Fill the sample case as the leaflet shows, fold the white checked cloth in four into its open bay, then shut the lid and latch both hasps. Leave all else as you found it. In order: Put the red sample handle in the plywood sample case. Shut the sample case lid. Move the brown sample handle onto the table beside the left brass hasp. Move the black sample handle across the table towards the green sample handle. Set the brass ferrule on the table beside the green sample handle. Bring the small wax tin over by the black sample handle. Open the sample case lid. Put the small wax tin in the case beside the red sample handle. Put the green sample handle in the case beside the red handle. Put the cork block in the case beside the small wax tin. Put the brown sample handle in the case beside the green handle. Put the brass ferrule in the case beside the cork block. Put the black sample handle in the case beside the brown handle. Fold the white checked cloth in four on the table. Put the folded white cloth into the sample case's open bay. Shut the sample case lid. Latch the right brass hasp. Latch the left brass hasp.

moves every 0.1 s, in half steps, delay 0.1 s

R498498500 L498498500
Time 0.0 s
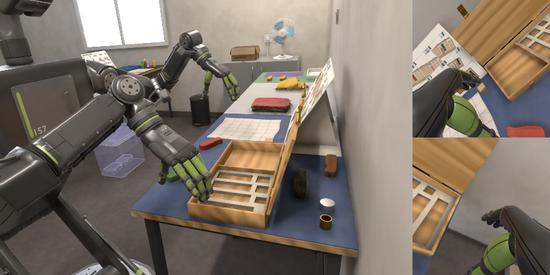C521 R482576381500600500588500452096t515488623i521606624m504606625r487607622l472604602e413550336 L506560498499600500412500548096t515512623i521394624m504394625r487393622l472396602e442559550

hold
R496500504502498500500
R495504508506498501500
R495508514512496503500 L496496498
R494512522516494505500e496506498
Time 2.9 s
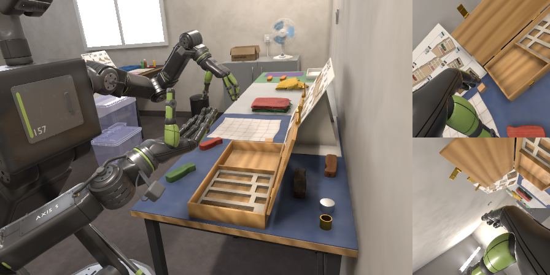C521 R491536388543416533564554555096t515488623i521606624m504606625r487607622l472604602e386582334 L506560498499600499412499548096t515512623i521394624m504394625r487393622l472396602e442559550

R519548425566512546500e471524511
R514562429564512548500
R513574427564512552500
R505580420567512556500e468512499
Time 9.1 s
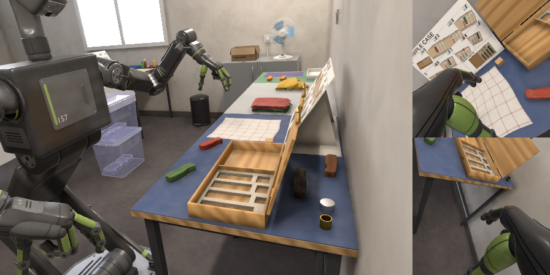C521 R433584343500600501589499545096t515488623i523606624m506606625r490540566l479539560e349572342 L503558532500600500408500540096t515512623i523394624m506394625r490460567l479461560e435558578

B532546509
B535550510
B535550510
B534548509
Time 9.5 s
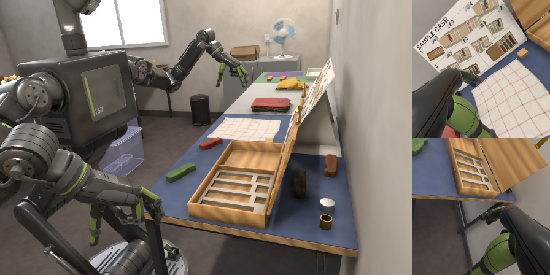C521 R458583360500600500588500548096t515488623i523606624m506606625r490540566l479539560e371572353 L523560550499600499407499537096t515512623i523394624m506394625r490460567l479461560e451559591

B530543508
B525536507
B518526505
B511515503
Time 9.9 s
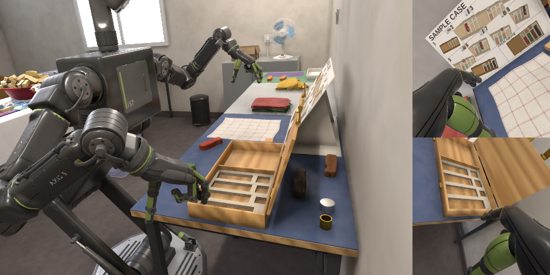C521 R479583373500600500587500550096t515488623i523606624m506606625r490540566l479539560e393572365 L540560565499600499406499535096t515512623i523394624m506394625r490460567l479461560e468559605

hold
R493500494
hold
hold
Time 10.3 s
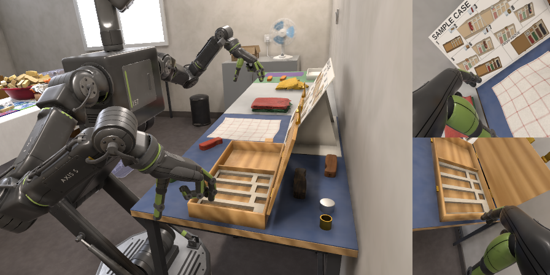C521 R480583373500600500587500550096t515488623i523606624m506606625r490540566l479539560e398572368 L541559566499600500406500535096t515512623i523394624m506394625r490460567l479461560e471559608

hold
hold
hold
hold
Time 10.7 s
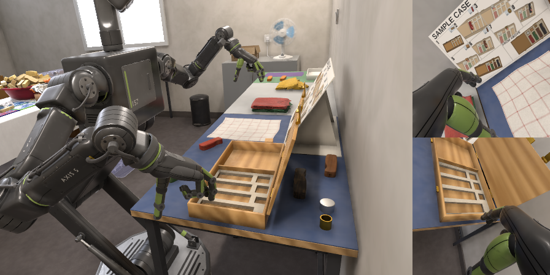C521 R481583374500600500587500550096t515488623i523606624m506606625r490540566l479539560e398572368 L541560566499600499406499535096t515512623i523394624m506394625r490460567l479461560e471559608

E499500
E484501
E455502
E423504
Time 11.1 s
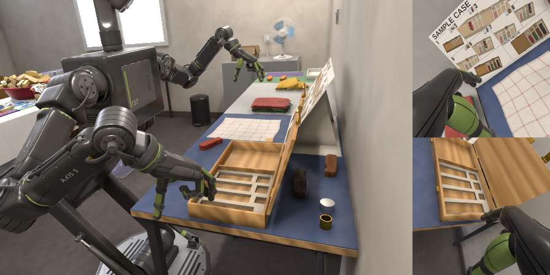C521 R481583374500600500587500550096t515488623i523606624m506606625r490540566l479539560e398572368 L541560566499600499406500535096t515512623i523394624m506394625r490460567l479461560e471559608

E399505
E394506
E408505
E440503
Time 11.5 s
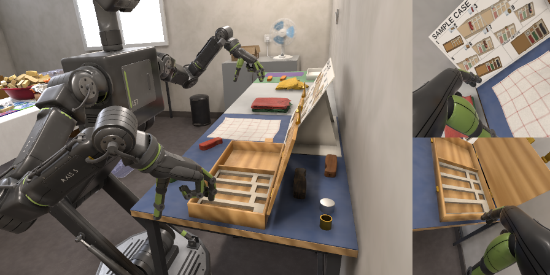C521 R481583374500600500587500550096t515488623i523606624m506606625r490540566l479539560e398572368 L541560566499600499406500535096t515512623i523394624m506394625r490460567l479461560e471559608

hold
hold
hold
hold
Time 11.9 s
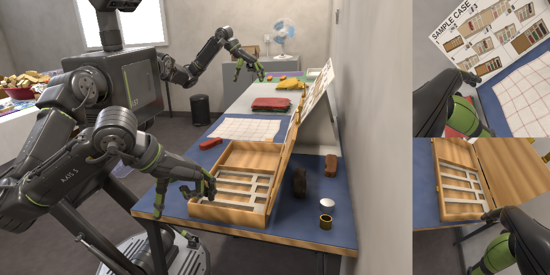C521 R481583374500600500587500550096t515488623i523606624m506606625r490540566l479539560e398572368 L541560566499600499406500535096t515512623i523394624m506394625r490460567l479461560e471559608

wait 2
R503502531500488500500t500504501i501494501m500495500
R509504565502474499500t500512501i500485501m500488500
R513504591501464497500i500486501m500488500
R514504606501460497500t500513500i500489500m500488500
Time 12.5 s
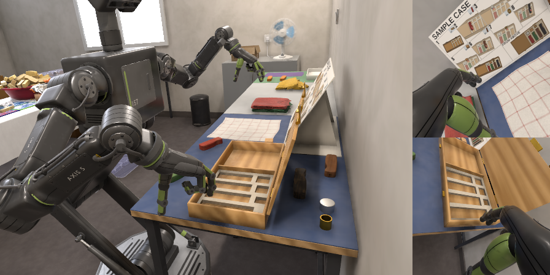C521 R482584380500600500582500558092t515493624i524598626m506601625r490540566l479539560e400573368 L541559566499600499406500535096t515512623i523394624m506394625r490460567l479461560e471559608

R517506613501458497500t500512500i500489500m500488500
R517508613502456499500t500513500i500490500m500488500e569528519
R515506614504456499500t500505500i500499500m500498500e576532525
R515506614504456499500t500516499i500494500m500494499r500500498l500500498e580530530
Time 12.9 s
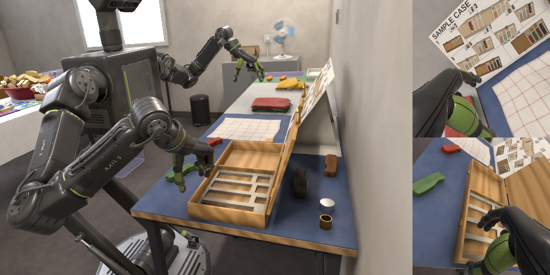C521 R485586404501600501560499580060t515509624i523582626m506585625r490540566l479539560e412577370 L541559566499600499406500535096t515512623i523394624m506394625r490460567l479461560e471559608

R515506614504456499500t500502500i500498500m500498500r500500499l501500500e584526537
R517506613504456499500t501513499i500491499m500491499r500500498l500500499e587524544
R516506611504456499500t500496500i500500499m500498500r500500501l500500501e587520551
R514506612504456499500i500502500e587516557
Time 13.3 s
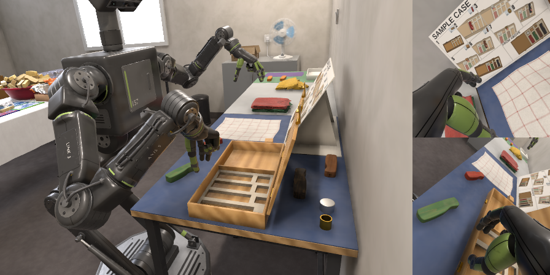C521 R489587429501600503531497595046t515518624i523578625m506580625r490540565l479539559e430583378 L541560566499600499406499535096t515512623i523394624m506394625r490460567l479461560e471559608

R514506612504456499500e585498550
R514506612504456499500e583490550
R514506612504456499500
R514506612504456499500
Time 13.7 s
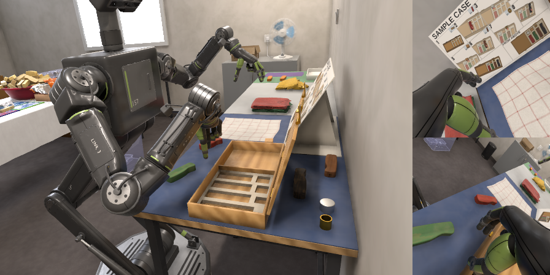C521 R492589454500600505497495600049t515515624i523580625m506579625r490540566l478539560e449583389 L541560566499600499406499535096t515512623i523394624m506394625r490460567l479461560e471559608

R514506612504456499500e582466561
R514506612503458501500e582450555
R515506610503458501500e574458577
R514504608504458500500e564462591
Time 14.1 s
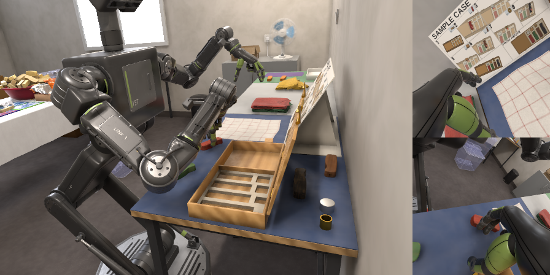C521 R496591479497600506465494594050t515515624i523580625m506579625r490540566l478539560e467577404 L541560566499600499406499535096t515512623i523394624m506394625r490460567l479461560e471559608

R512504596504464499500e555454578
R509504576502472499500e546448560
R505502541502484499500e526466535
R500498511
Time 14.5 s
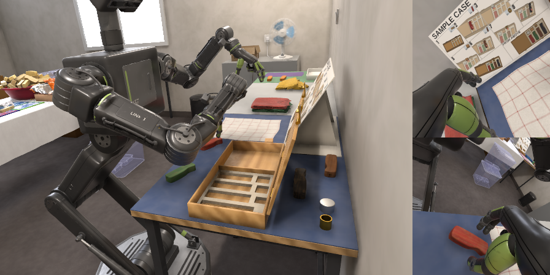C521 R499592500494600506441492580050t515515624i523580625m506579625r490540566l478539560e479568421 L541560566499600499406499535096t515512623i523394624m506394625r490460567l479461560e471558608

hold
hold
hold
hold
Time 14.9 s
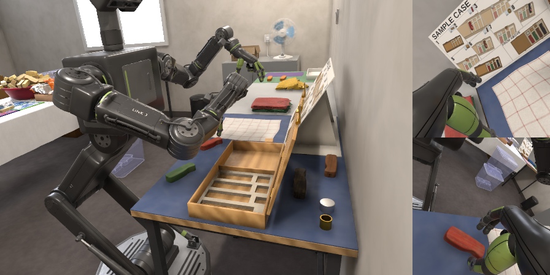C521 R499592501495600507439491579050t515515624i523580625m506579625r490540566l478539560e480566422 L541560566499600499406499535096t515512623i523394624m506394625r490460567l479461560e471558608

hold
R497496499
hold
hold
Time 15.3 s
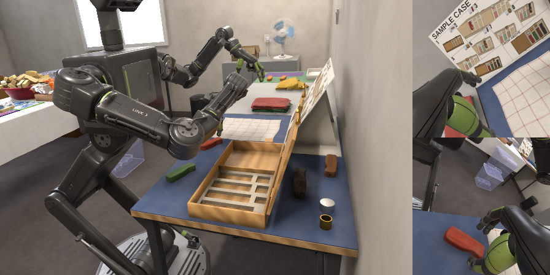C521 R499592501495600507439491579050t515515624i523580625m506579625r490540566l478539560e480566422 L541560566499600499406499535096t515512623i523394624m506394625r490460567l479461560e471558608

hold
R488508502e502496495
R479520506e502494489
R481530505e501492487
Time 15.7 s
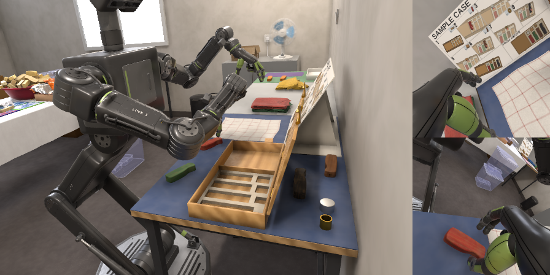C521 R497594502495600507439492579050t515515624i523580625m506579625r490540566l478539560e480566421 L541560566499600499406499535096t515512623i523394624m506394625r490460567l479461560e471558608

R488536502e500492489
R492536501e501492491
R496532500e504490492
R499518498e503492497
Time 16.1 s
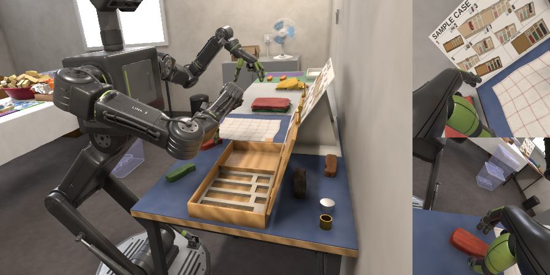C521 R495601503495600507439492579050t515515624i523580625m506579625r490540566l478539560e480564418 L541560566499600499406499535096t515512623i523394624m506394625r490460567l479461560e471558608

hold
hold
Rt500506500i500494500m500495500
Rt500512500i500488500m500489500
Rt500512500i500488500m500489500
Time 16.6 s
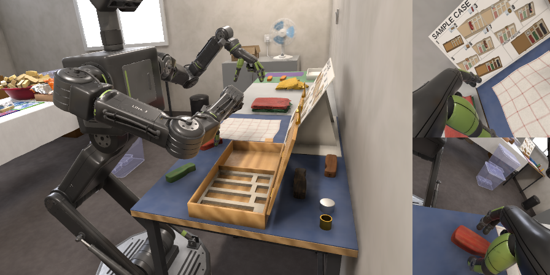C521 R495603503495600507439491579048t515515624i523579625m506578625r490540566l478539560e480563417 L541560566499600499406499535096t515512623i523394624m506394625r490460567l479461560e471558608

Rt500502500i500499500m500499500
Rt501512497i499495498m500495498r500500498l501500498
Rt502524492i499488496m500489496r500500497
Rt503533488i498482495m500484494l501500497
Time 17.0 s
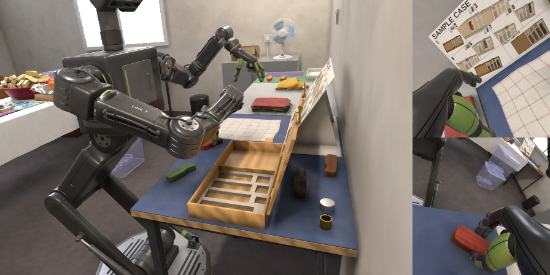C521 R495603503495600507439491579030t515525624i523570625m506570625r490540566l479539559e480563417 L541560566499600499406499535096t515512623i523394624m506394625r490460567l479461560e471558608

Rr500500497
Ri498483495m499485494r500500497l501500497
Rt503529489m499485495r500500497
Rt503527490i499485496m499487496r500500497l500500498
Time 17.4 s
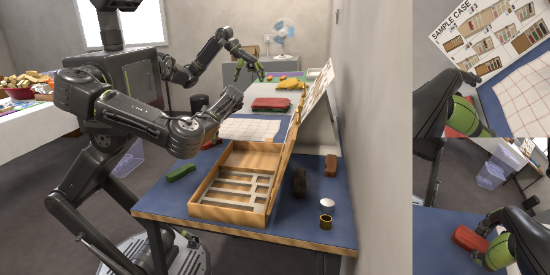C521 R495603503495600507439491579026t515528624i523568625m507568624r490540562l479539556e480563417 L541560566499600499406499535096t515512623i523394624m506394625r490460567l479461560e471558608

R497496499t502524492i499487497m499489497r500501497l500500498
R497476499t502522493i499488497m499490497l500500498e510476498
R500454494t502519494i499489497m500491497r500501498l500501498e515456490
R505436475500510500500t502517495i499490497e510454469
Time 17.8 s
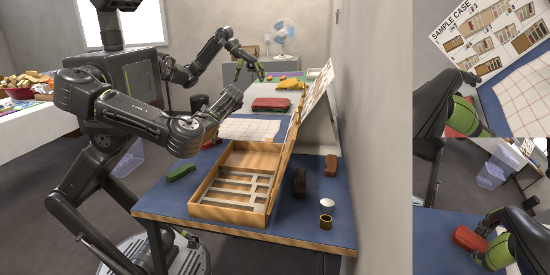C521 R495601503495600507439491579026t515527624i524568625m506568625r490540558l479539553e481562417 L541560566499600499406499535096t515512623i523394624m506394625r490460567l479461560e471558608

R509432450500522500500t501516496i499491498m500492498r500501498l500501499e495462442
R518452416500534500500t501515496l500501499e476476413
R524480393503542501500i499492498m499493497r499501499e453502398
R526496381501548502500r499502499l500501499e438514395
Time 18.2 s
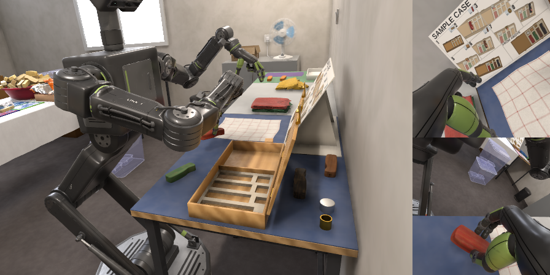C521 R498589492496600507452492587027t515526624i524568625m507568625r490541556l478541552e480554404 L541560566499600499406500535096t515512623i523394624m506394625r490460567l479461560e471558608

R526500381500550500500
R527500383500548500500t502517495
R526498386500548500500t502518495i499491498m500492498
R528498385498548501500t502519494
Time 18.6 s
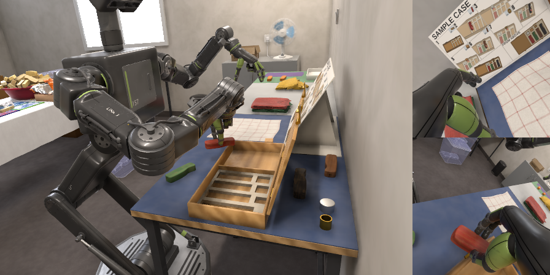C521 R504589467499600509486491599026t515526624i524568625m506568624r490543556l478542551e465556383 L541560566499600499406499535096t515512623i523394624m506394625r490460567l479461560e471559608

R528500385498548501500
R524504393500546500500m499491497e432486449
R521512407500540500500
R514526439500524500500
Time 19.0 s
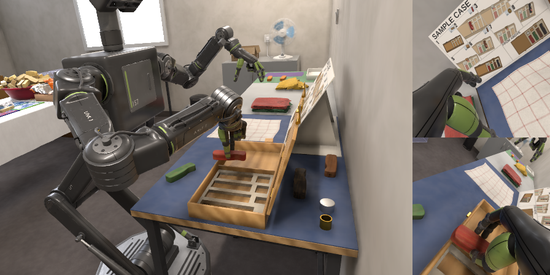C521 R510589443502600509522491597026t516527624i524568625m506568625r490543556l478542551e449554369 L541560566499600499406499535096t515512623i523394624m506394625r490460567l479461560e471559608

R505538473500510500500
R500528494t501517495
hold
hold
